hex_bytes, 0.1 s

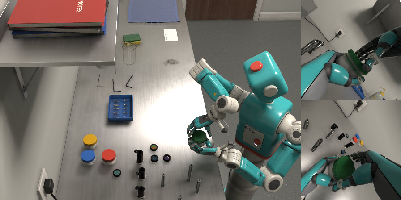R 191 952 816, 0 100 0, -100 0 -3, 63, tips 10 -8 81, 14 69 82, 3 69 83, -8 70 80, -19 69 68. L 182 975 827, -55 -40 73, 80 0 61, 41, tips 10 -6 82, 14 -64 84, 3 -51 84, -8 -54 80, -19 -57 72. Camera 1114, 1 69 72, 100 -1 0

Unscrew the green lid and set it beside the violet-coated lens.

7FB80280680080080019E8018208058007CC8078007DF8008007D98008007EC80D8008008008008008009548008008008008008008008008007FF7CD806800800800
